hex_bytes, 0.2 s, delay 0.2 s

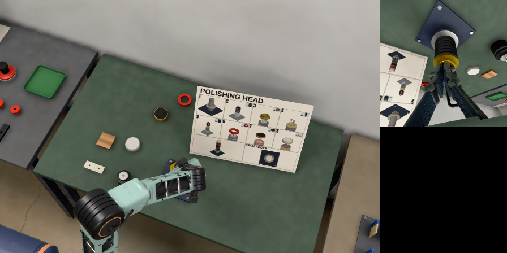R -30 1454 625, -16 86 49, -88 11 -47, 3. Base. Camera 1614, 0 88 48, 100 0 0

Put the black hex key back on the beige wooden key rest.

7638A489278A86F993FFF800800800
